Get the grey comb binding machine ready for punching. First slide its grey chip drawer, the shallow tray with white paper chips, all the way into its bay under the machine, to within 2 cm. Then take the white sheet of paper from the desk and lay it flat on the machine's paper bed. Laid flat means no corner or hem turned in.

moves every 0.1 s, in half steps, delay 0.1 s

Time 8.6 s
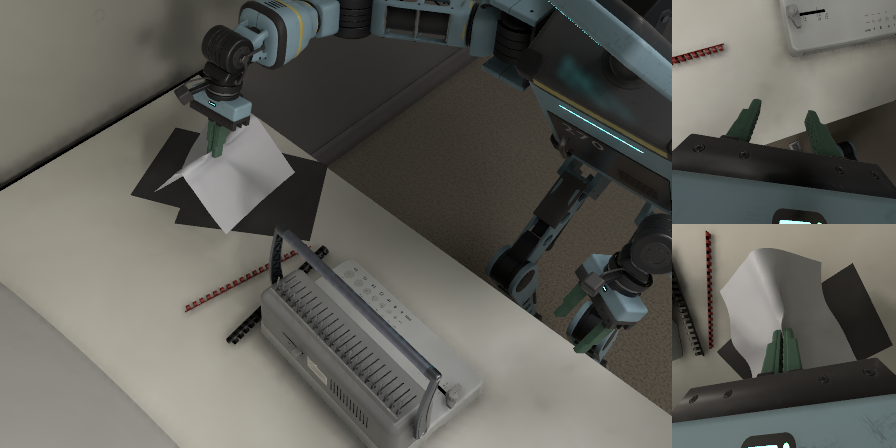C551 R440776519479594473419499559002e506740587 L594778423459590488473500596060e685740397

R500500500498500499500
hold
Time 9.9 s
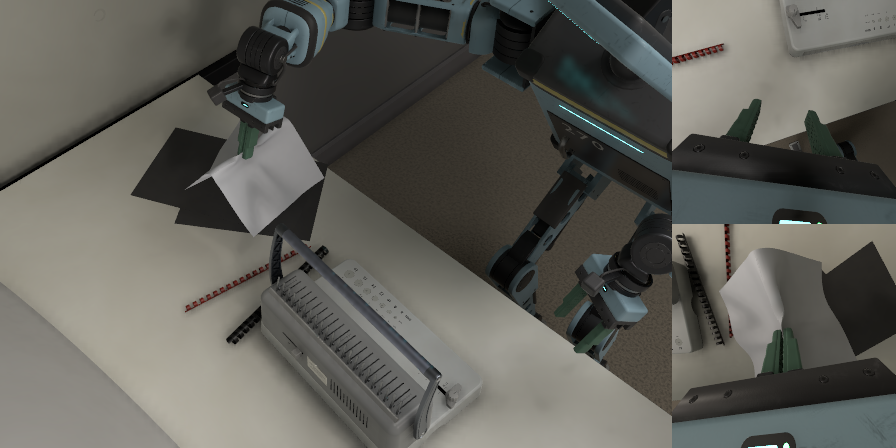C551 R458773514478594474423500564002e508740594 L594778423459590488473500596060e685740397

R601486463500512500500e500490500
R598488452501512498500e493488478
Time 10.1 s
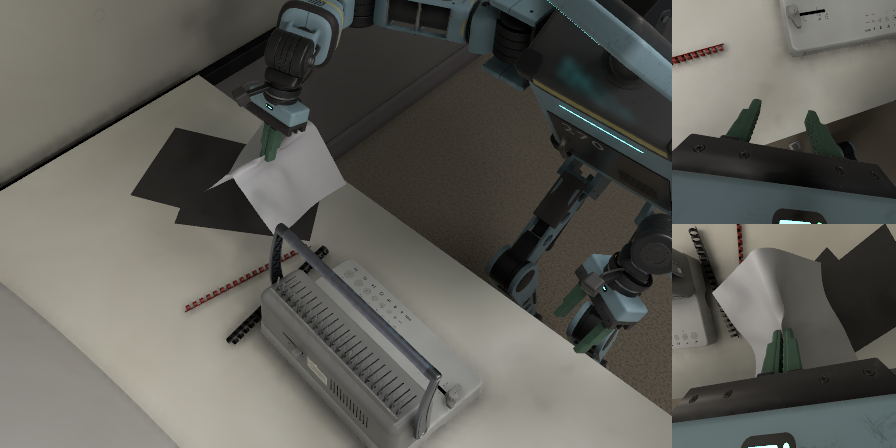C551 R470771511476594475427500568002e509740596 L594778423459590488473500596060e685740397

R592492442501508498500
R587496433500504500500
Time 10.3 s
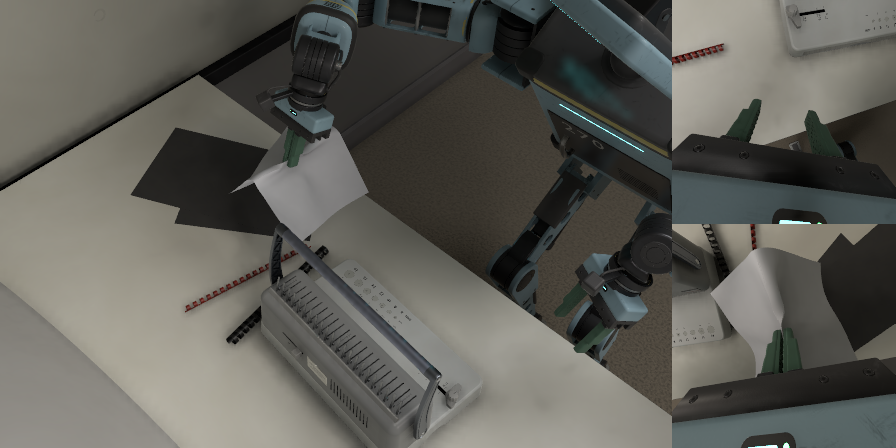C551 R483769504475594476430500571002e507738592 L594778423459590488473500596060e685740397

R581500425500504500500
R573502421e485494422
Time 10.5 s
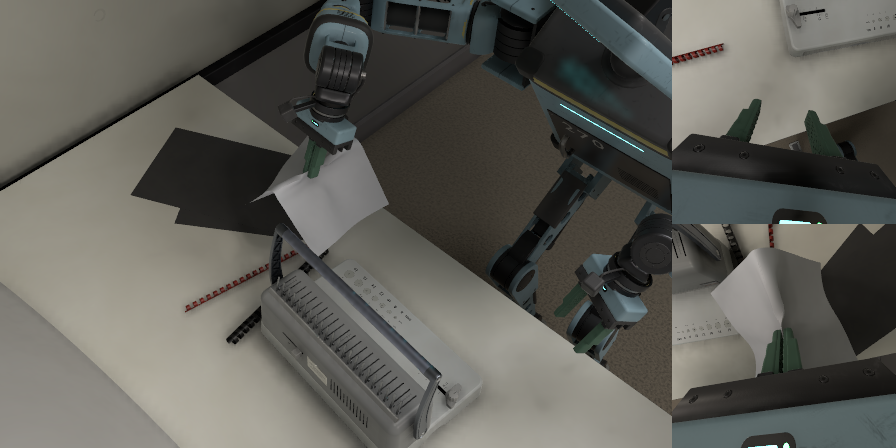C551 R492769496475594476431500572002e505739585 L594778423459590488473500596060e685740397

R569504417501502498500
R568504414501504498500
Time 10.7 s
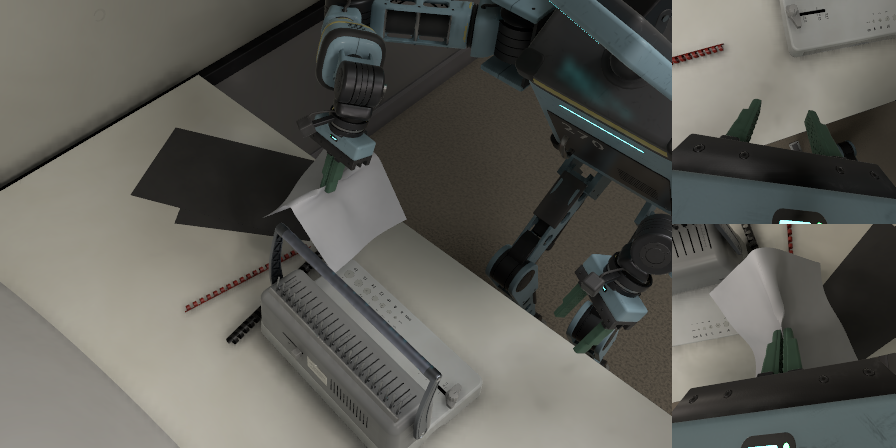C551 R498770489475594476431500573002e505738580 L594778423459591488473500596060e685740397

R568506414500504500500
R568508414
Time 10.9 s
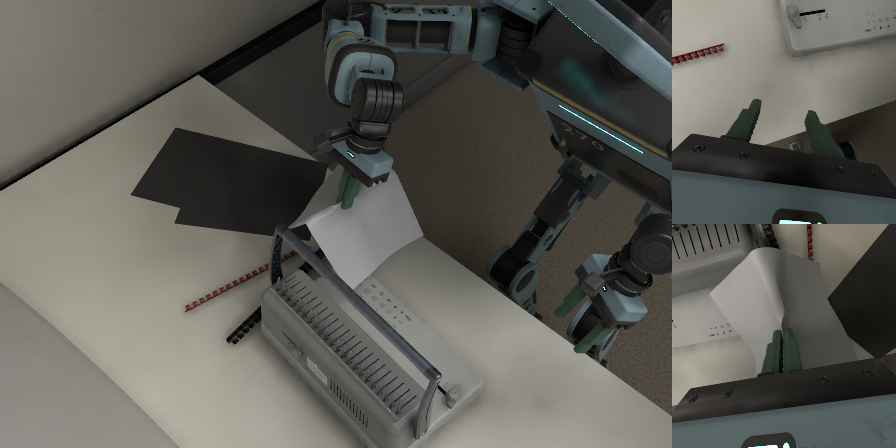C551 R508771477475594477433500574002e504738564 L594778423459590488473500596060e685740397

R566508413499502502500
R566510413e520496398
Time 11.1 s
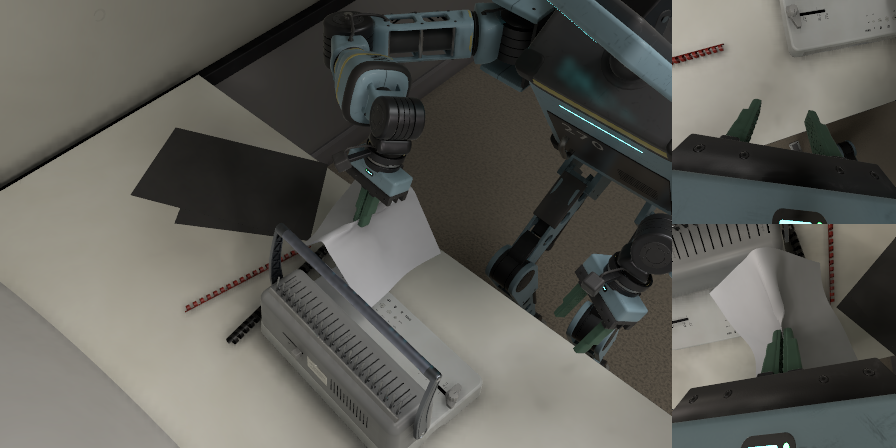C551 R513771470475594477433500574002e504738559 L594778423459590488473500596060e685740397

R561520424500502500500e524498413
R551532434500504500500
